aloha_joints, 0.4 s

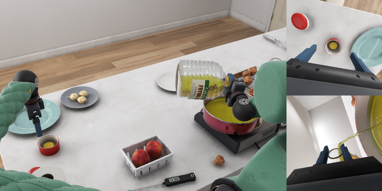R joints 75 73 -97 139 -19 -95 17, 666 -399 1171, 90 -44 0, 6 11 -99, 38. L joints 88 49 -92 82 -91 85 -60, 905 391 1068, 0 0 -100, 100 -4 0, 110. Torso joints 782. Camera -175 519 1923, 71 -41 -58, -50 -87 1
[1.541, 0.858, -1.613, 1.423, -1.587, 1.491, -1.047, 1.00, 1.313, 1.273, -1.697, 2.434, -0.333, -1.653, 0.305, 0.34, 0.782]

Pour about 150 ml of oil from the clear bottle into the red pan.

[1.540, 0.859, -1.613, 1.423, -1.588, 1.490, -1.046, 1.00, 1.309, 1.273, -1.690, 2.434, -0.336, -1.654, 0.348, 0.00, 0.782]
